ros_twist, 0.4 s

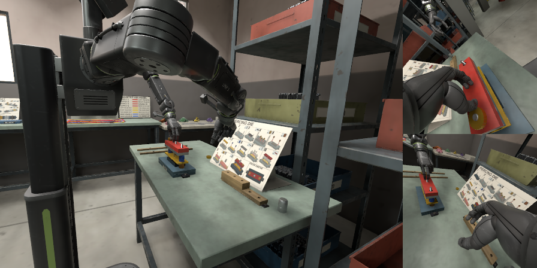R 423 -261 230, -21 31 -93, 82 57 0, 40, tips 12 13 105, 20 65 106, 5 66 106, -8 34 55, -17 33 50. L 408 150 150, 0 1 -100, -11 99 1, 32, tips 10 -24 103, 20 -69 105, 6 -69 105, -8 -34 55, -18 -33 50. Base. Camera 43 -835 372, 48 86 -18, 88 -48 4

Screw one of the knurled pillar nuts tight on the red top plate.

right_twist: {linear: {x: 0.001, y: 0.003, z: 0.000}, angular: {x: 0.00, y: 0.00, z: 0.00}}
right_gripper: {position: 0.040}
right_thumb: {thumb_x: 0.000, thumb_y: 0.000, thumb_z: 0.000}
right_index: {index_x: 0.000, index_y: 0.000, index_z: 0.000}
right_middle: {middle_x: 0.000, middle_y: 0.000, middle_z: 0.000}
right_ring: {ring_x: 0.000, ring_y: 0.000, ring_z: 0.000}
right_little: {little_x: 0.000, little_y: 0.000, little_z: 0.000}
left_twist: {linear: {x: 0.020, y: 0.075, z: 0.029}, angular: {x: 0.00, y: 0.00, z: 0.00}}
left_gripper: {position: 0.049}
left_thumb: {thumb_x: 0.011, thumb_y: 0.025, thumb_z: 0.001}
left_index: {index_x: 0.000, index_y: 0.000, index_z: 0.000}
left_middle: {middle_x: 0.000, middle_y: 0.000, middle_z: 0.000}
left_ring: {ring_x: 0.000, ring_y: 0.000, ring_z: 0.000}
left_little: {little_x: 0.000, little_y: 0.000, little_z: 0.000}
cmd_vel: {linear: {x: -0.001, y: 0.000}, angular: {z: 0.002}}
